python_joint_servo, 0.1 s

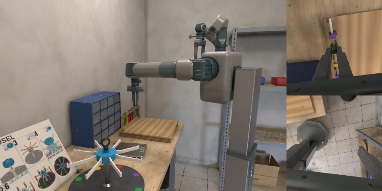R joints 135 67 -85 126 -46 114 -110, 337 -354 548, 0 0 -100, 0 -100 0, 128. L joints 88 11 -99 67 92 -80 -13, 714 32 177, 0 0 -100, -93 -37 0, 15. Torso joints 893. Base. Camera -336 1221 571, 62 -76 -19, -78 -63 0
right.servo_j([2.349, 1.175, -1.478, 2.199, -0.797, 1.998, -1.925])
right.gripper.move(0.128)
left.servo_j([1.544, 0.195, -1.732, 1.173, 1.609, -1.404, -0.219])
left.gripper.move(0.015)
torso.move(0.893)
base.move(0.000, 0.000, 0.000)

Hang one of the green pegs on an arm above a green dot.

left.servo_j([1.557, 0.200, -1.726, 1.193, 1.612, -1.416, -0.205])
left.gripper.move(0.000)
